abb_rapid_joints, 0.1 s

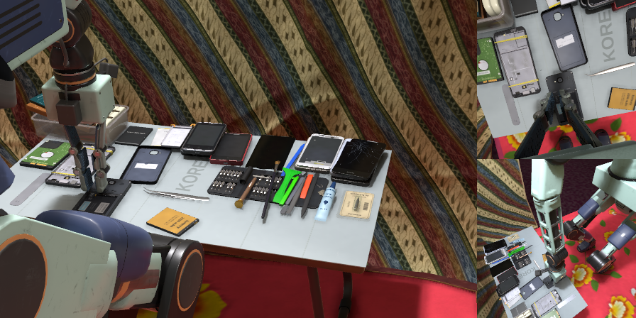R joints 1 83 14 98 79 -15 98, 438 87 35, 5 -1 -100, 5 -100 1, 14. Torso joints 166. Camera -516 -461 644, 84 26 -48, 28 -96 -2
MoveAbsJ [0.7,82.6,14.1,97.5,79.4,-14.7,98.4], vmax, fine, tool0;
g_MoveTo 14.1;
Set_torso [165.6];

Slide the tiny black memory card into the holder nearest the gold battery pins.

MoveAbsJ [2.6,83.3,16.1,93.3,100.6,-16.9,74.2], vmax, fine, tool0;
